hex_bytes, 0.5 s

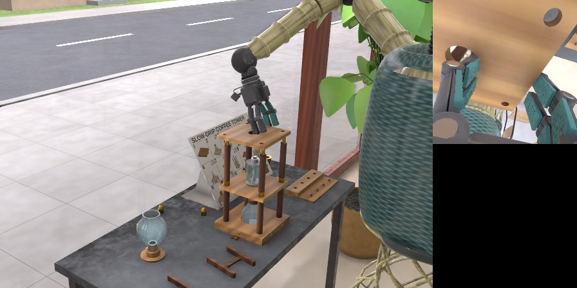R 172 535 1563, 33 92 -22, 59 -1 81, 70. Base. Camera 919, 0 36 93, 100 -1 0

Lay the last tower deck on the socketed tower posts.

8458DF7F380080080077B800800800
